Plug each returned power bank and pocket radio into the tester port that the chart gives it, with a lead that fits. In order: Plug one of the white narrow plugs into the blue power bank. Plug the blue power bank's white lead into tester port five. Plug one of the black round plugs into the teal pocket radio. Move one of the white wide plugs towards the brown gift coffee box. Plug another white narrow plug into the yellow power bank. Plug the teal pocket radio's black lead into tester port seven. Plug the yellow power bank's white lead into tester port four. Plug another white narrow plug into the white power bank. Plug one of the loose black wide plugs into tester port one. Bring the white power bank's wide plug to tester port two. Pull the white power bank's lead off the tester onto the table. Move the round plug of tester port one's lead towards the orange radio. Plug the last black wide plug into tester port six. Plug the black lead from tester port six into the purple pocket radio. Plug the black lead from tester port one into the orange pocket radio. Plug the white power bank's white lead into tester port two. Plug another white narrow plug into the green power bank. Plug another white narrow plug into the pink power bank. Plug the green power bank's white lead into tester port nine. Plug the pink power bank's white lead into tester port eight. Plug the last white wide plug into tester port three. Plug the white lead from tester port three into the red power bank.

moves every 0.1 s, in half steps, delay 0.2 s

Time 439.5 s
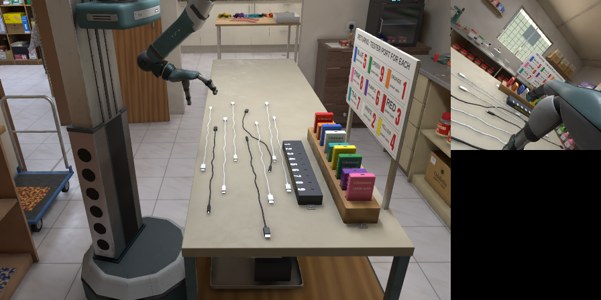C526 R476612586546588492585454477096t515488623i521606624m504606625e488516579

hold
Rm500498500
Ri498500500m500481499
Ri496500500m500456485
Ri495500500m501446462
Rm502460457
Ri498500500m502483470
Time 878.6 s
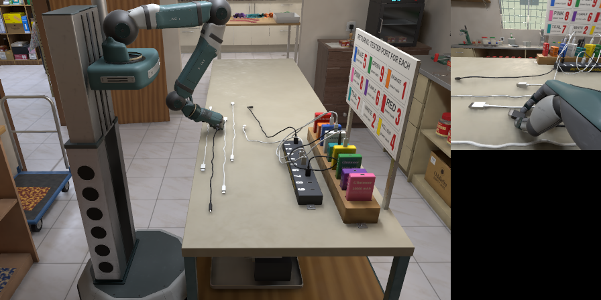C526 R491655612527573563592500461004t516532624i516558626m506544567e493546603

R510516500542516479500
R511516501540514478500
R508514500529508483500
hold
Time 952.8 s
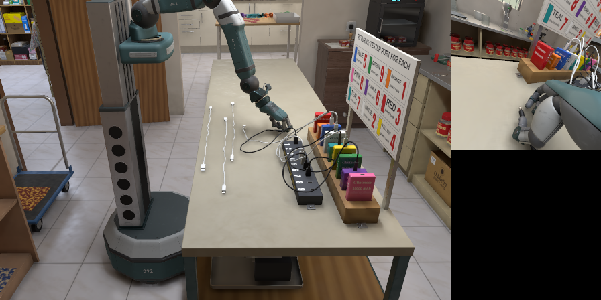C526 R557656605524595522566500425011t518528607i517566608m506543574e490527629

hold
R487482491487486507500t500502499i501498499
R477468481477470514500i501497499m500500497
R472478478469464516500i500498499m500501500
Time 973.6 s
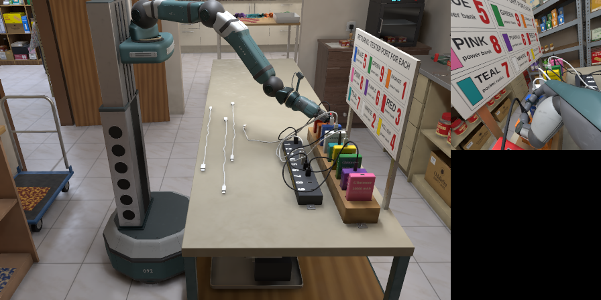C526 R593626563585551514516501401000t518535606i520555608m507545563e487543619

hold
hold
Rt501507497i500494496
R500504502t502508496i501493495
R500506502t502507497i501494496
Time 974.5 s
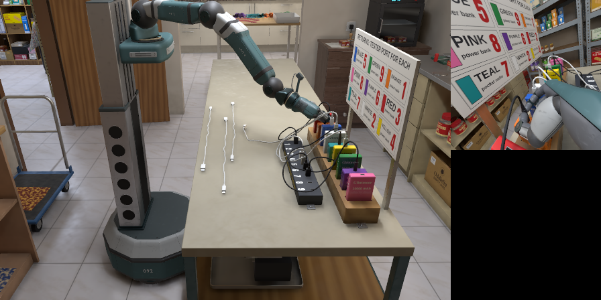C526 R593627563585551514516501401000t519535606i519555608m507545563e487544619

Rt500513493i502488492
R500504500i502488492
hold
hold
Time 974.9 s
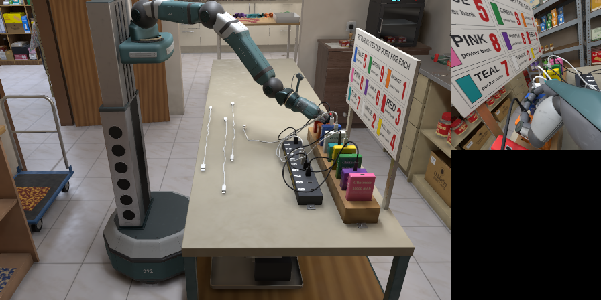C526 R593627563585551514516501401000t518536606i521555608m507545563e487544619

hold
hold
R498508500504502499500
R498510500505504497500t502514493i503487492
R498514500503502495500
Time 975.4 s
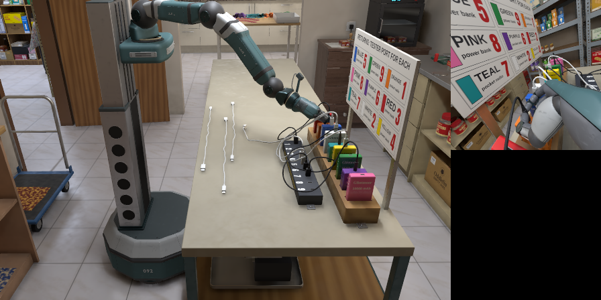C526 R593627563585551514515501401000t518536606i519555608m507545563e487544619

R499516502501502496500i503486491
R499516502
hold
hold
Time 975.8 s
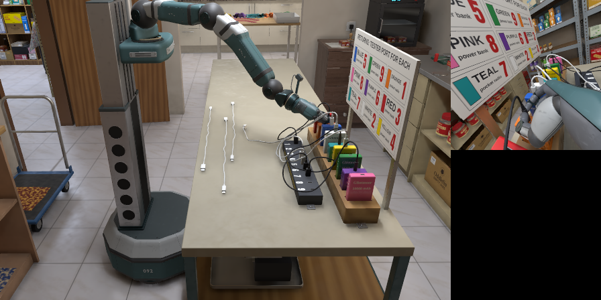C526 R593628563587548513514502401000t519536606i519555608m507545563e487546619

hold
R497514503498500499500t501515491i503485490
R497516503495498497500t501516491
R497518505491498496500t501517491i503484490
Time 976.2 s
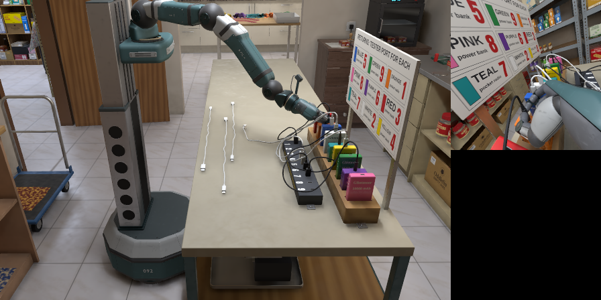C526 R593628563587547513514502401000t519536606i519555608m507545563e487546619

R497520505491498496500i503484489
R497520505494498500500
hold
hold
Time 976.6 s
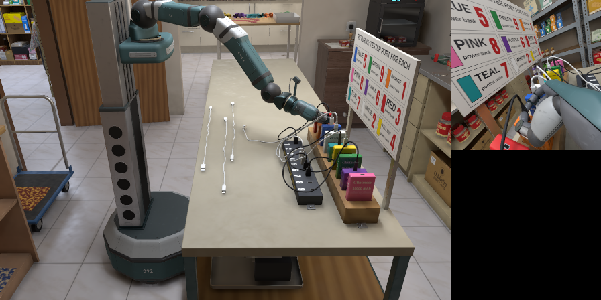C526 R593628563589545511515495401000t520537606i519555608m507545563e487548619

R499520502503500503500t500517490i503483488
R500522502503500505500i503482488
R500518502501500504500t501518489
R499520502499498504500
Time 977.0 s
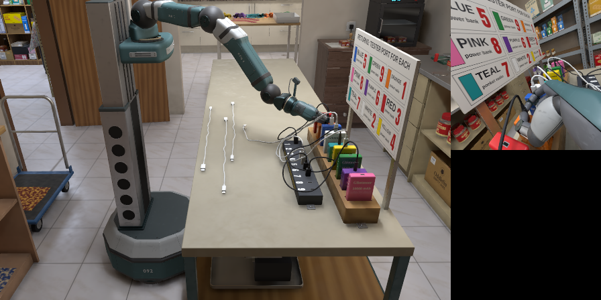C526 R593629563588546512516494401000t520537606i519555608m507545563e487548619

hold
hold
hold
R499512502t500516491i503484489m500500501
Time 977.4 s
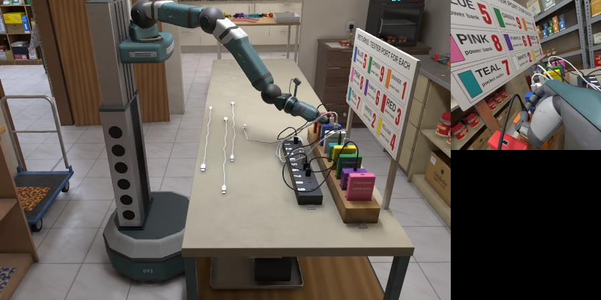C526 R593629563587548512517494402000t520537605i519555608m507545563e487549619

R499506502t499507497i501493495m500499505
Rt498497502i499504499m500498508
R498506500t498493502i499508500m499500506
R498506500500500500500t498492502i499508500m499501504
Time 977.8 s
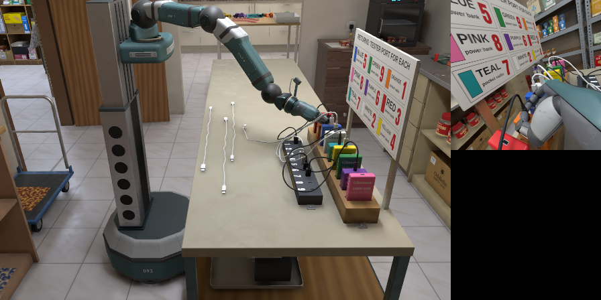C526 R593629564587548512517494402000t520537605i519557607m507544568e487548619

Ri499507500m500501503
R492494500t499498500
R484488500t500500499m500500502
R482484500500502500500i499501501
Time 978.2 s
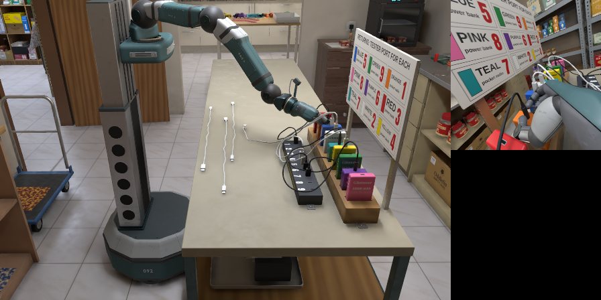C526 R592630564587549512517494402010t518529607i518565607m506544573e487547619

R482482500t500501500i500499501m500499501
R475474500500502500500i500498500
R467468502
R462464503500502500500i500498500
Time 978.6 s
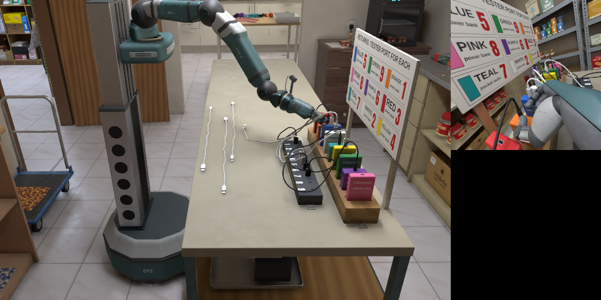C526 R587625563587549510515494401009t518530606i517565608m506543574e486539618

R462464503500504500500i500499500
R463466501
R469470501500502500500
R482482502
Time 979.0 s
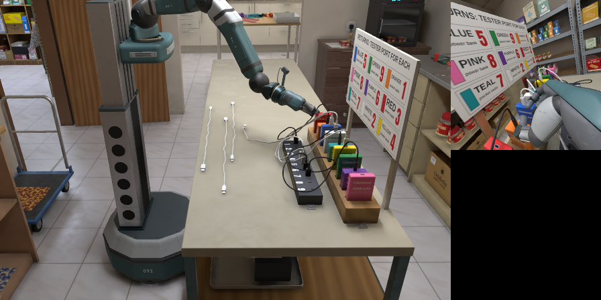C526 R579618564587548508513494401008t518531607i518564608m506543574e483527617

hold
hold
hold
hold
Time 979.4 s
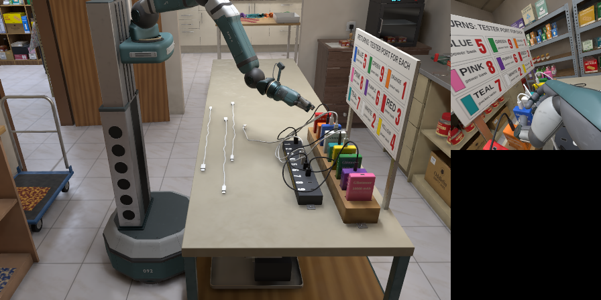C526 R576615564587549508512494401008t517531607i518564608m506543574e482524618

hold
Rt500499501i500501502
Rt501493508i498509511
Rt501477517i497525517
Rt500468516i498533513
Rt498469508i500526504
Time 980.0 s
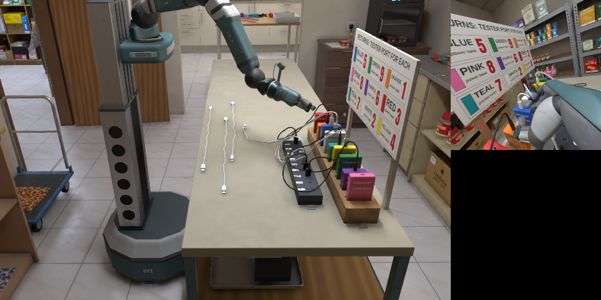C526 R576615564587549508513494401023t518522616i515576621m506543574e482524618

Rt498480500i501515498
Rt498489498i501507498
hold
Rt499498499
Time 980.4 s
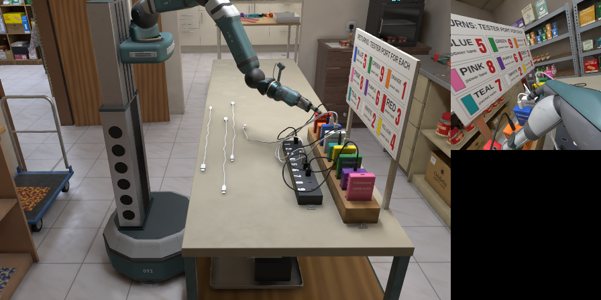C526 R576615564587549508513494401069t516490624i515604624m506543574e482524618

hold
R499496502t499510501i499490502
R487474514501498504500t500517502i500489502
R472450528500496510500t500516501i500485501
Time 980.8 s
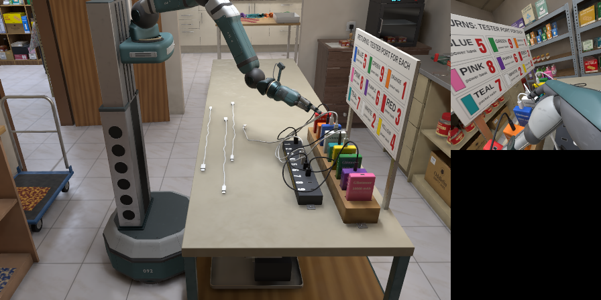C526 R576615564587549508513494401067t515491623i515603624m506543574e482524618

R453444545498494515500t500512500i500489500
R439454561498492517500t500511500i500490500
R433472568498492517500t500513500i500489500
R430484573498492517500t500512500i500489500
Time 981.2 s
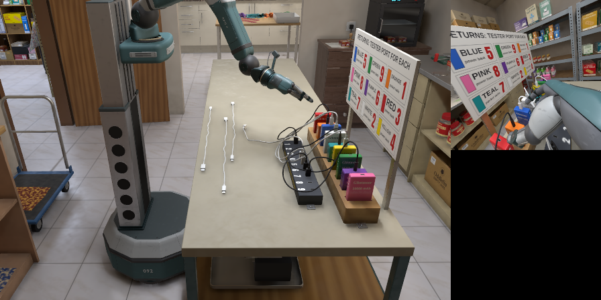C526 R566605573582557510517494402040t515509625i515586626m506543574e477507622

R430494575498490517500t500510500i500489500
R428498576498490517500t500509500i500489500
R428504576500490515500t500502499i500495499
R429508578500490515500t501514496i502484496m500500498
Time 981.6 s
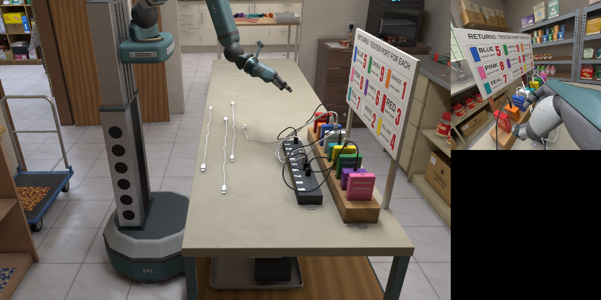C526 R550603588574566514524495403020t515523625i515572626m506543574e470494628

R431510577500488515500t500503499i500495499m500501500
R428512576498488515500t501512497i501487497m500500498
R428516576498488515500t499496502i498506502m500500502
R430518575500488515500t500503500i500497500m499500500
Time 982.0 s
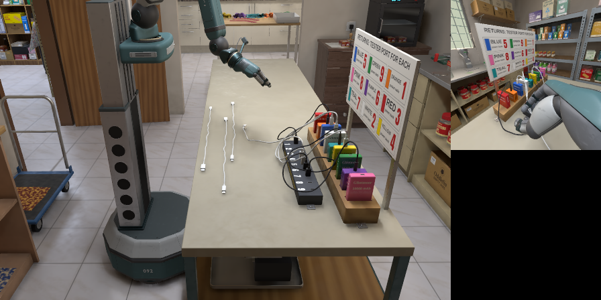C526 R534606604565573519531496405006t516531622i516561624m506544573e466486634

R432518573499488513500t499493502i499508502m500500502
R437518569499486513500
R451518562499486513500m500500501
R469516551499486511500
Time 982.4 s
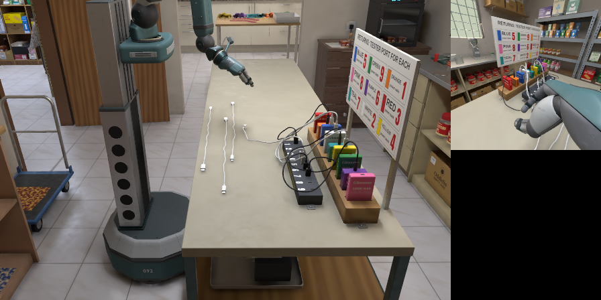C526 R519610619556580523540498408011t515528624i515565625m506543574e464483638

R487510530500492506500
R497504511
hold
hold
